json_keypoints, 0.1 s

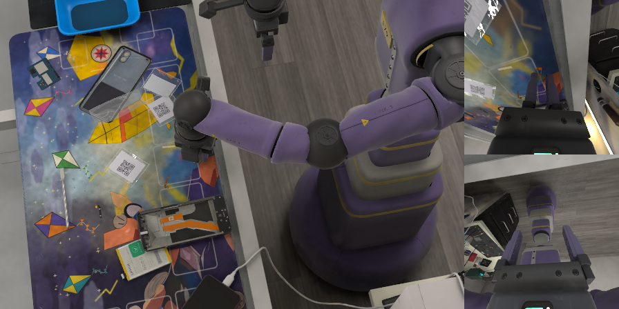R 325 -41 130, 0 0 -100, 0 -100 0, 68. L 476 116 20, 0 0 -100, -90 43 0, 14. Camera 509 709 1323, -7 -41 -91, -98 19 -1
{"right": {"points": [325.2, -40.9, 249.9, 325.0, 2.8, 129.9, 325.0, -85.2, 130.0]}, "left": {"points": [476.5, 116.5, 139.5, 461.0, 123.6, 19.5, 491.6, 108.9, 19.5]}}

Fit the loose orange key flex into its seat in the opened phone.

{"right": {"points": [325.2, -41.3, 249.9, 325.1, 2.5, 129.8, 325.1, -85.5, 129.9]}, "left": {"points": [476.4, 116.2, 133.8, 460.8, 123.3, 13.8, 491.4, 108.7, 13.8]}}
